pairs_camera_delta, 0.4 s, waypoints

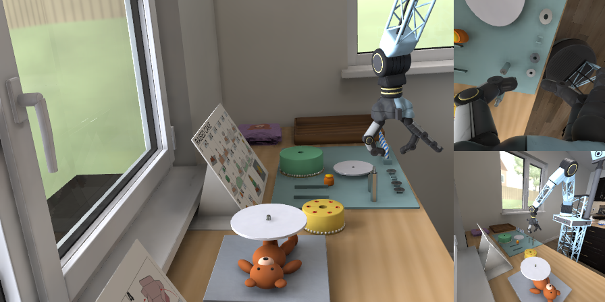R 496 8 1437, 12 94 31, 99 -12 -3, 42, tips 0 -34 158, 30 124 157, 0 31 160, -30 123 159. Camera 1398, -9 -95 -31

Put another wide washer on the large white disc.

position x=+28 y=+60 z=+39 rotation rx=+1.1 ry=+9.3 rz=+2.8 grip=+1 thumb thumb_x=+0 thumb_y=+0 thumb_z=+0 index index_x=+0 index_y=+0 index_z=+0 middle middle_x=+0 middle_y=+0 middle_z=+0 ring ring_x=+0 ring_y=+3 ring_z=-2
